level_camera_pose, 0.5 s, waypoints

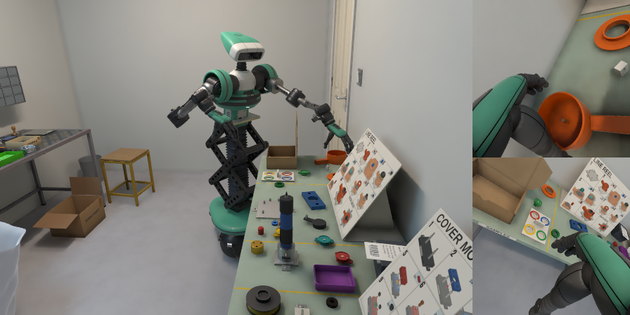R -75 424 1487, 0 100 1, 95 0 -32, 96, tips 15 -12 123, 21 106 124, 4 106 125, -13 107 122, -28 104 102. L 498 555 1610, 0 100 1, -70 -1 71, 96, tips 15 20 119, 21 -113 120, 4 -114 121, -13 -115 117, -28 -112 97. Base. Camera 621, -2 33 94, 100 5 0
R481606622500600501595500468096t500500500i500500500m500500500r500500500l500500500 L624639652500600501430499571096t500500500i500500500m500500500r500500500l500500500 B500500500

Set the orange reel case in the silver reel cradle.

L624645653500600500430500571096m500501500l500499500
